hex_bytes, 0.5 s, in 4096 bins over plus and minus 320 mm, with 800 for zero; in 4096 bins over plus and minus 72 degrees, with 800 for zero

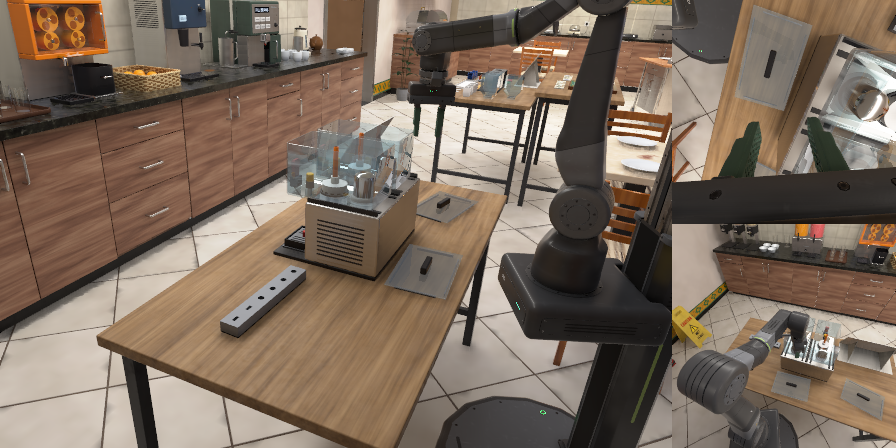R 244 313 1265, 0 100 0, -100 0 0, 44. Base. Camera 714, 2 42 91, 100 -4 0

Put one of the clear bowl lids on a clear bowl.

81D7B7AAA8038038C29A9800800800
